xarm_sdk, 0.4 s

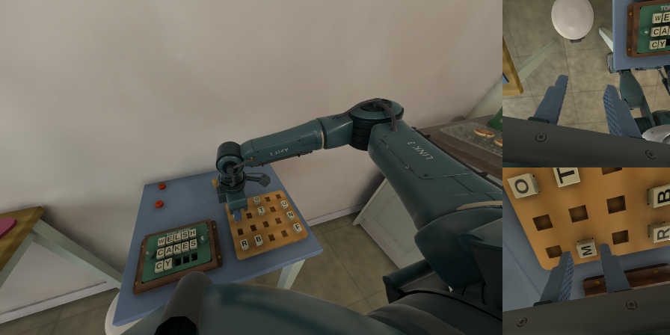R 413 -67 54, -1 0 -100, -100 -1 1, 32. L 341 335 284, 0 1 -100, -32 -95 -1, 44. Base. Camera 110 -24 498, 72 -22 -65, -29 -96 0
right.set_servo_cartesian([412.8, -67.2, 54.5, 179.5, -0.1, -89.7])
right.set_gripper_position(245)
left.set_servo_cartesian([341.2, 335.3, 283.5, -179.6, -0.1, -18.8])
left.set_gripper_position(338)
base.move(0.0, 0.0, 0.0)

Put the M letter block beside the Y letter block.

right.set_servo_cartesian([412.0, -67.6, 38.2, 179.4, -0.2, -89.7])
right.set_gripper_position(130)
left.set_servo_cartesian([341.2, 335.0, 283.2, -179.6, -0.1, -18.8])
base.move(-0.1, 0.0, 0.0)
